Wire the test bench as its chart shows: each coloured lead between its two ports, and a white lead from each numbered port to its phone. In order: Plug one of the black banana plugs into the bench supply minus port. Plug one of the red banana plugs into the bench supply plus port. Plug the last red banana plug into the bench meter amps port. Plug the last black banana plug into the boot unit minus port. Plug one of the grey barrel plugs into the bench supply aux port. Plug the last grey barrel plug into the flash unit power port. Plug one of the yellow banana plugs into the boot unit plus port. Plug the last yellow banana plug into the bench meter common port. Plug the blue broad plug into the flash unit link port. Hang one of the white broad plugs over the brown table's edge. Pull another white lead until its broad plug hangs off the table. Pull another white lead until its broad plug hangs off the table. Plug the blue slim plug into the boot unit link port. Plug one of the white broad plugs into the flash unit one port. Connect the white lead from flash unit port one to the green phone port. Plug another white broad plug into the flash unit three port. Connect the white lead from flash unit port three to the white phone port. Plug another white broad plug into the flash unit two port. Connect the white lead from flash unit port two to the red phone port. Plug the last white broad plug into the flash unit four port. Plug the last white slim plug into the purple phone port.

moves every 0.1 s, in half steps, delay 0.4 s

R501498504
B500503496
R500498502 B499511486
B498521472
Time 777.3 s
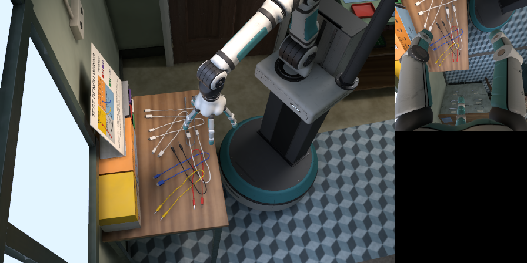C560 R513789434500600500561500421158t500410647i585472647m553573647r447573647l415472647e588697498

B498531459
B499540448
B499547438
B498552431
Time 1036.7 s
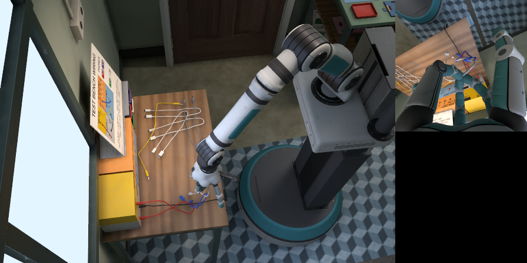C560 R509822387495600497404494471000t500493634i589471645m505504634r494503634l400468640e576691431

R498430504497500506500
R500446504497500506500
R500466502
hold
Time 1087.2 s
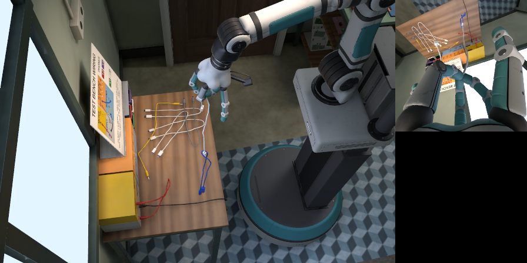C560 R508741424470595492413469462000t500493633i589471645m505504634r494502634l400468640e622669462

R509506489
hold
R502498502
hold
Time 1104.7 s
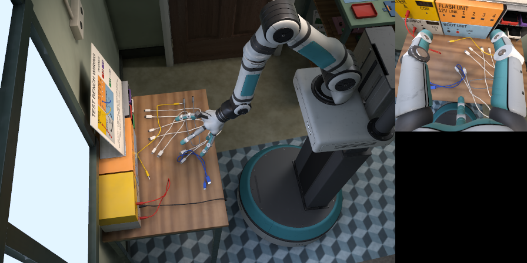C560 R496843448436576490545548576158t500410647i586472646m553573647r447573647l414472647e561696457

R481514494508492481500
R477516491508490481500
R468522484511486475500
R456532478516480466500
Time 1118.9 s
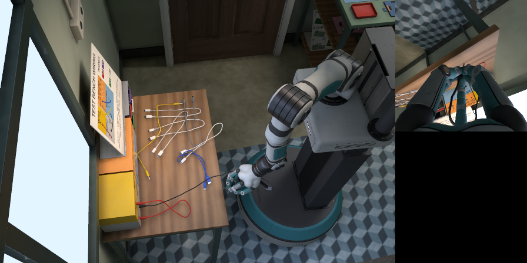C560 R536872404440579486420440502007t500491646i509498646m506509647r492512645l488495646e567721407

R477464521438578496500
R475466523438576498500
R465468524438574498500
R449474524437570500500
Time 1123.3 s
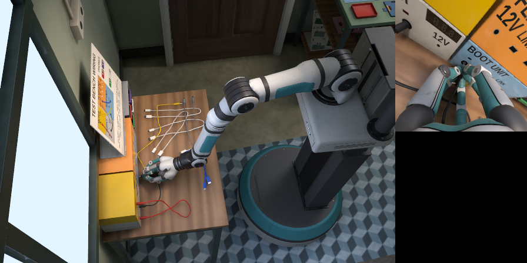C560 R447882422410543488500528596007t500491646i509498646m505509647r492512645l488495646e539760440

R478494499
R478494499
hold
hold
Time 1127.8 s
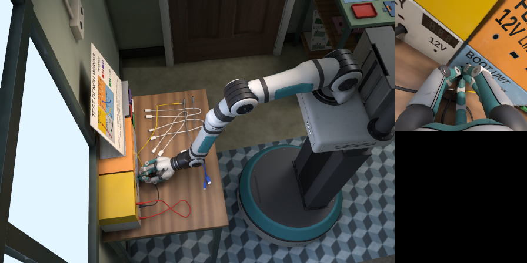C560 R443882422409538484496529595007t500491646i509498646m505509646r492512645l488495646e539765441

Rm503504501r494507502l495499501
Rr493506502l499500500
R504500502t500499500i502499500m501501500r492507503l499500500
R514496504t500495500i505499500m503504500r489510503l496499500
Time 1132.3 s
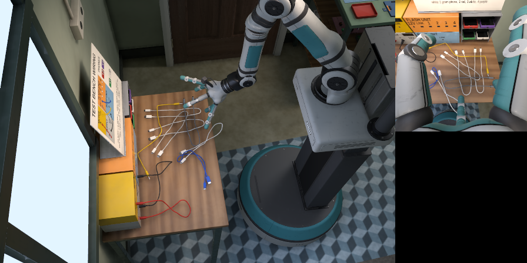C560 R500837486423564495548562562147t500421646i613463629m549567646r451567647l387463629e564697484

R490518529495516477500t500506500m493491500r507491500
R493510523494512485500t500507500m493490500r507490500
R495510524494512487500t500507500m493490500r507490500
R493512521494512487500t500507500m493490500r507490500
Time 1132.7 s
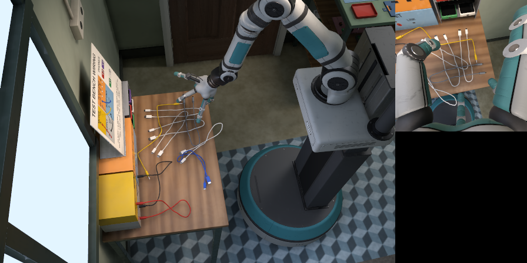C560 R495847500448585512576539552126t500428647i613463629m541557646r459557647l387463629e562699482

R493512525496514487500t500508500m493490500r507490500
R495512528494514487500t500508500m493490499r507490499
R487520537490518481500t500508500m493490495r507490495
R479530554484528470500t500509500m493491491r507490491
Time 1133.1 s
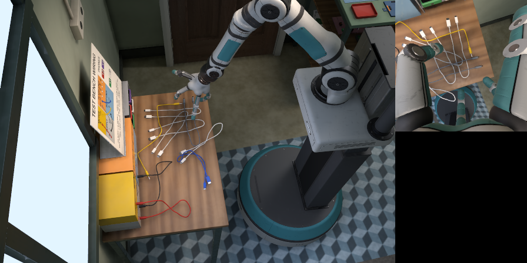C560 R494850505459590512584533543105t500435647i613463629m534547646r466547647l387463629e561701484

R478542562482534464500t500510500m494491489r506491489
R480548560484534468500t500511497m494492490r506492490
R486552545487528476500t500511493m494492494r506492494
R492558529490518485500t500511490m493491497r506492497
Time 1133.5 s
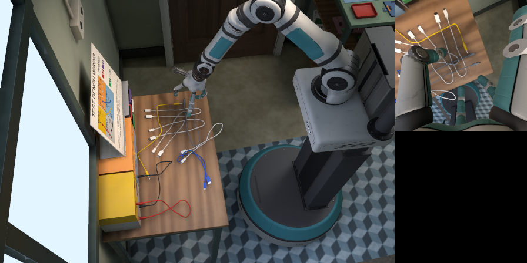C560 R492854511471595511592524532080t500445647i613463629m526535645r474535645l387463629e558705487

R498562516495508493500t500510489m496495499r504495499
R501566506498504498500t500510492m497496500r503496500
R502558500t500510496
R502546498t500509499
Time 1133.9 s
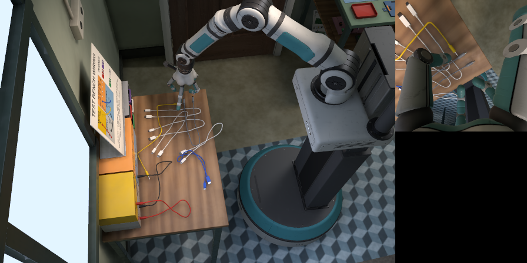C560 R488864523496600503600504506053t500458644i613463629m518525633r482525633l387463629e550723495

R500526498t500507500
R502510498t500497500i499501501m498497498r503497498l501501501
Rt500502500i500501500m500499500r501500500l500501500
Ri501500500r500501500
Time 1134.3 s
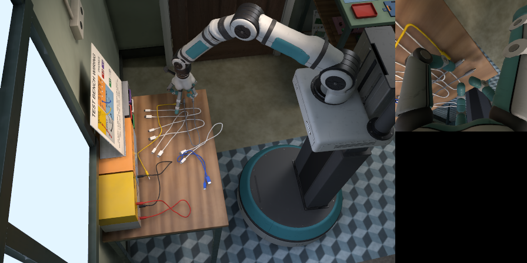C560 R487880525500600500600500502034t500472633i613463629m514519633r486519633l387463629e546739498

Rm501501501r499501501l499500499
hold
hold
hold
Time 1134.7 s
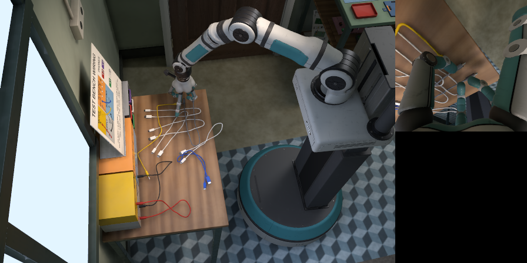C560 R487882525500600500600500502029t500475633i612464630m513517632r488517632l388464630e546740498

hold
R502498498
hold
hold
hold
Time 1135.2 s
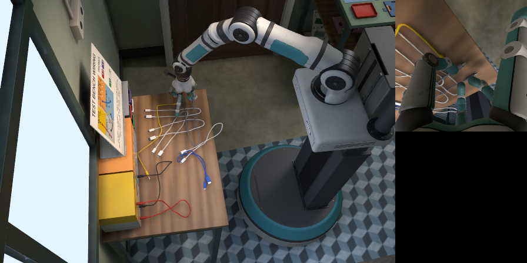C560 R487882525500600500600500502029t500478633i612464630m513518633r487518633l387464629e546740498

R502496496
R501494492500498502500
hold
hold
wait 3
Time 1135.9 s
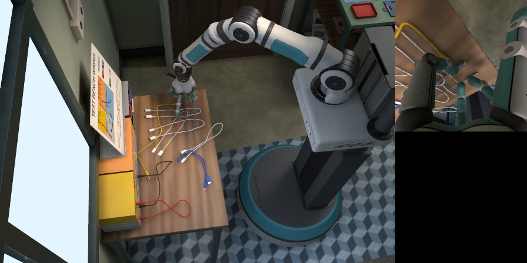C560 R487882524499600500600501503029t500478633i612464630m513518633r487518633l387464629e546739498

R504510500
R504522500500500498500
R504530500
R502532500
R502528498
R502520498
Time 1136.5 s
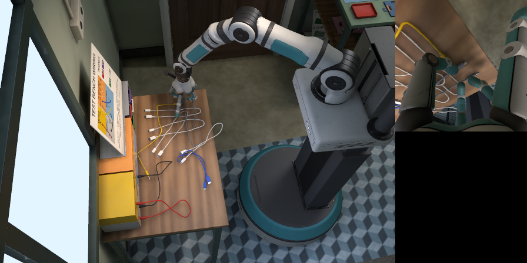C560 R487883524499600500600501503029t500478633i612464630m513518633r487518633l387464629e546740498

R502514500
R502510500
R500504500
hold
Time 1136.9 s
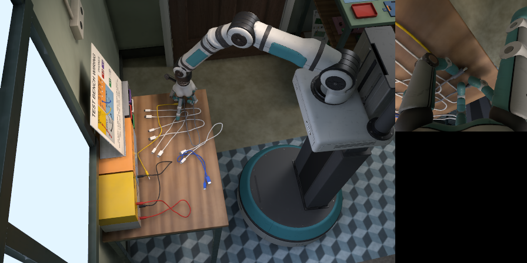C560 R488890524500600500600500503029t500478633i612464630m513518633r487518633l387464629e545746498

R502500498
hold
hold
hold
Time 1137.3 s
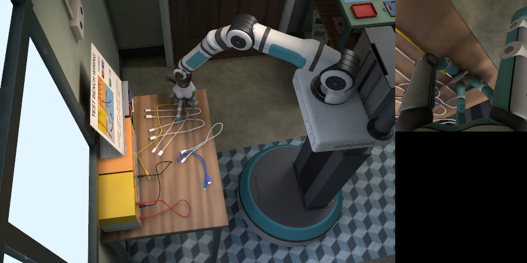C560 R488892524500600500600500503029t500478633i612464630m513518633r487518633l387464629e544749499

Rt500503500m498497500r502497500
Rt500505500m497496500r503496500
Rr503496500
Rt500505500m497496500r503496500
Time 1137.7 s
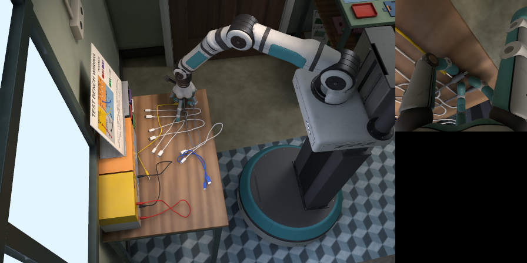C560 R488892524500600500600500503029t500478633i612464630m513518633r487518633l387464629e544749499

Rt500505500m497496500r503496500
Rt500505500m497496500r503496500
Rt500505500m497496500r503496500
Rt500500501m498498500r503496500
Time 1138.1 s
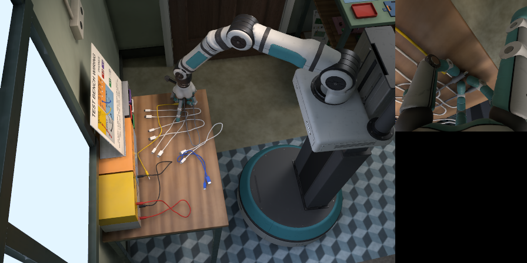C560 R488892524500600500600500503021t500482633i612464630m511515633r489515633l387464629e544749499

Rt500503498i501500499m498498498r501497498l501500501
Rt500509493i498500501m495493494r504493494l505501504
Rt500514490i495501504m492490491r507490491l506501505
Rt500514489i493502506m492489490r507490490l506502505
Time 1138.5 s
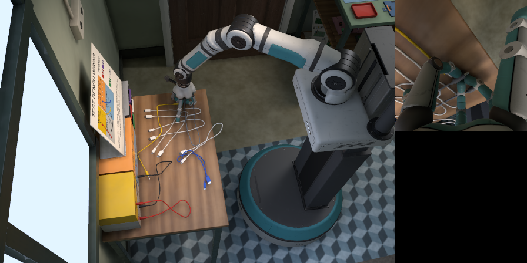C560 R488892524500600500600500503011t500487633i612464630m508511633r492511633l387464629e544748499

Ri495502504m493490491r507490491l506502505
Ri496501503l506502505
Ri497501502l506502505
Ri497501502l506502505
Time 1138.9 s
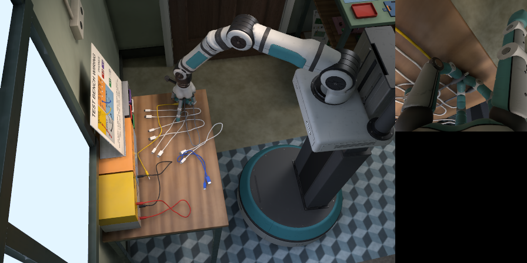C560 R488892524500600500600500503008t500489632i608465634m507510632r493510632l391465632e544749499

hold
R502492500502498500500t500512490i497501502l506502505
R502478500502494500500i496501502
R500464498500474500500l506502504
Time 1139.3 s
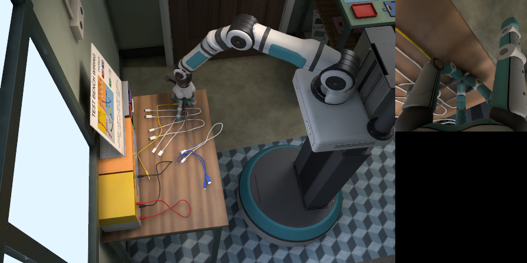C560 R488892524500600500600500503008t500489632i601467639m507510632r493510632l393465635e544749499

R501456494500444498500
R501450492500420498500i496501502
R501444490500408500500i496502502l504501502
R502438484500402500500i496502502l505502503
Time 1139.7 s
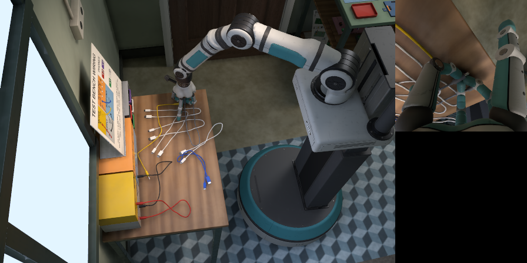C560 R488890524500600500600500505008t500489632i598468641m507510632r493510632l397467638e545747499

R503434478500398500500i496501502l505502503
R504430466498398500500i496501502l505502502
R506422452498400498500
R509418441498406498500l503501501
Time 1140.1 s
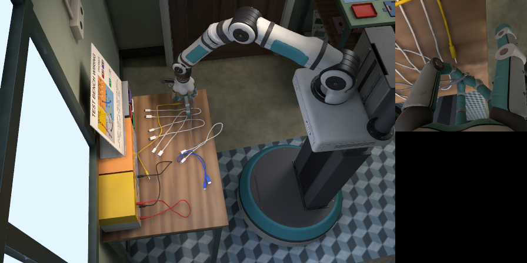C560 R488880522500600500583500556008t500489632i594469643m507510632r493510632l402468641e546737497

R513418431498412498500l503501501
R513418425498416500500
R511418425498418500500
R511420425500422500500
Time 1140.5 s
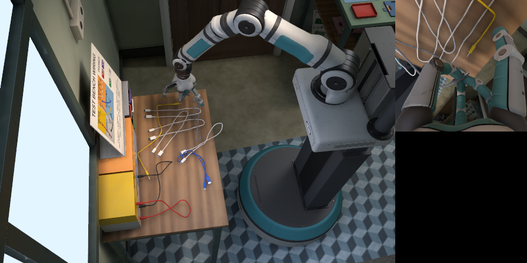C560 R488865515501600500521500598008t500489632i590471645m507510632r493510632l408470644e549723492

R511422425500424502500
R512426423500426502500
R511430425500430502500
R511432425501434504500
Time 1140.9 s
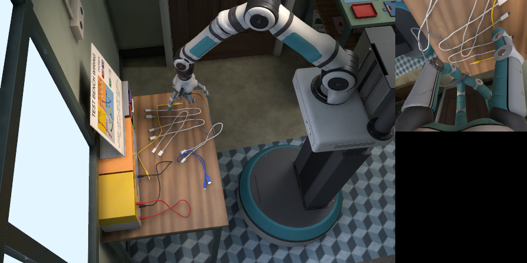C560 R491845497501600500451500587008t500489632i589471645m507510632r493510632l411471645e557704479

R511432425501436506500
R509434425501436506500
R509434425503438506500
R511434427503438508500
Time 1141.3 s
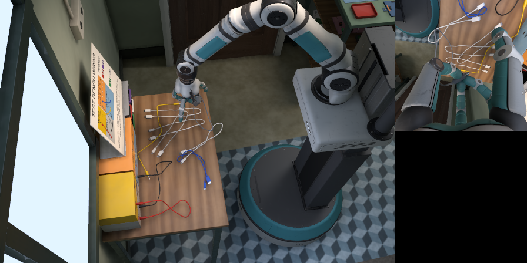C560 R493831483498600501416498554008t500489632i589471645m507510632r493510632l411471645e564694472

R511432427503436508500
R508428433503436508500
R505422442505436509500
R502418454507438511500
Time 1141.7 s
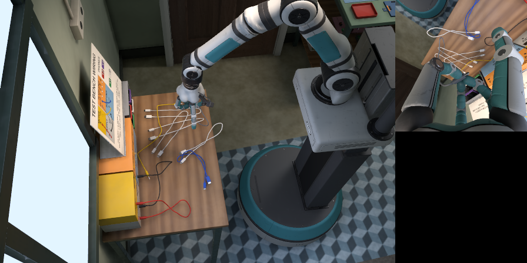C560 R495817466493600501401493508008t500489632i589471645m507510632r493510632l411471645e575685464

R502416464507440509500
R499412474507444507500
R496410481507446507500
R496410485509446509500
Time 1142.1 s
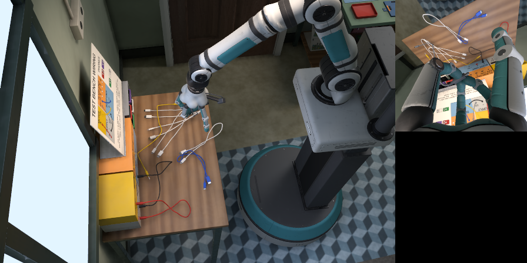C560 R496799450484599499412486455008t500489632i589471645m507510632r493510632l411471645e590677459

R498410488511446509500
R498408488511446509500
R498408486511448509500
R496408485511448509500
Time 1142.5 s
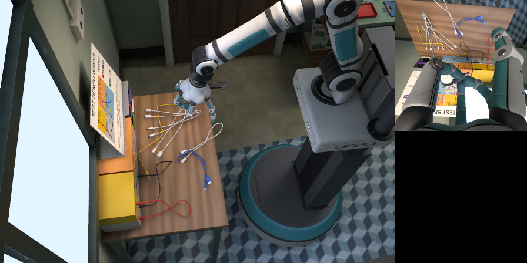C560 R496782444480598497436485425008t500489632i589471645m507510632r493510632l411471645e598674459

R496410487513448508500
R497424492511456507500
R499444494507468507500
R500466498503482504500
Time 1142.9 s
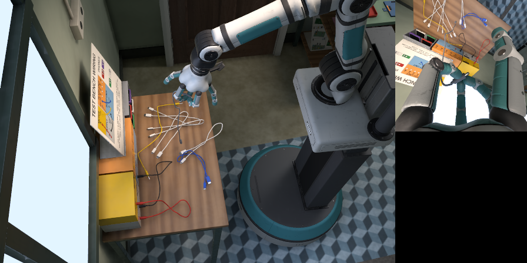C560 R495763440474596496472488405008t500489632i589471645m507510632r493510632l411471645e607671460

R502486500502494500500
hold
R502500502500500500500
hold
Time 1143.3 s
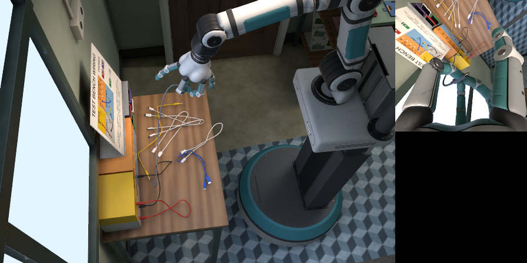C560 R494746438470595494505496400008t500489632i589471645m507510632r493510632l411471645e611671460

hold
hold
hold
R501498504
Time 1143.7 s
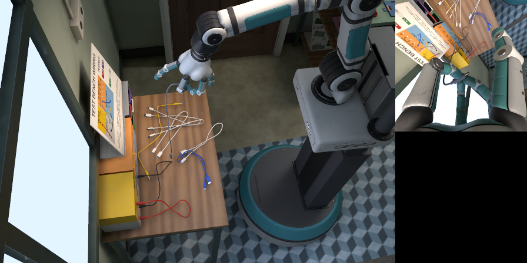C560 R493745437470595495508497400008t500489632i589471645m507510632r493510632l411471645e611670460

R503498506
hold
hold
hold
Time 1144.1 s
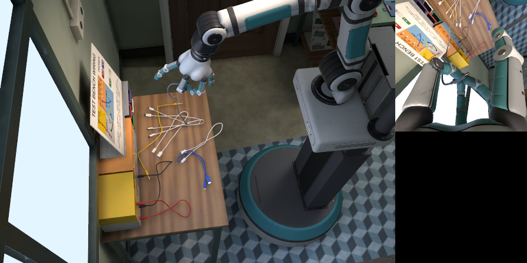C560 R493745437470595494508497400008t500489632i589471645m507510632r493510632l411471645e611670460

hold
hold
hold
hold
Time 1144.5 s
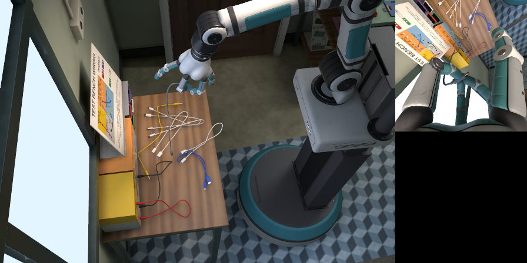C560 R494745438470595494508497400008t500489632i589471645m507510632r493510632l411471645e612670460

hold
hold
hold
hold
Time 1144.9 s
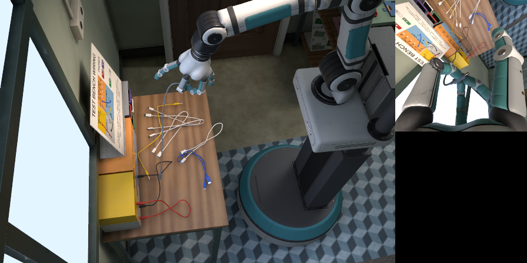C560 R494745438470595494508497400008t500489632i589471645m507510632r493510632l411471645e612670460

hold
hold
hold
hold
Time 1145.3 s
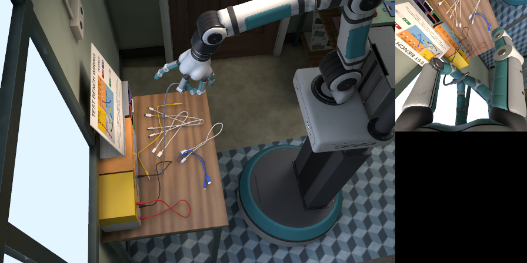C560 R494745438470595494508497400008t500489632i589471645m507510632r493510632l411471645e612670460

hold
hold
hold
hold
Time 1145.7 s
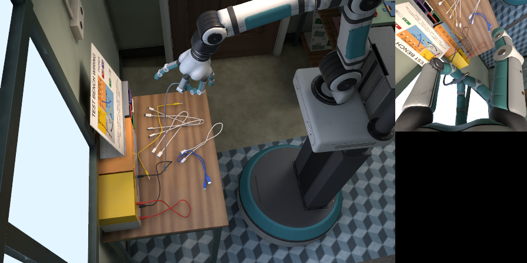C560 R494745438470595494508497400008t500489632i589471645m507510632r493510632l411471645e612670460

hold
hold
hold
hold
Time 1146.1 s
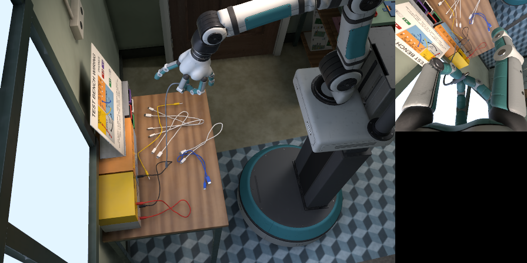C560 R494745438470595494508497400008t500489632i589471645m507510632r493510632l411471645e612670460

hold
hold
hold
hold
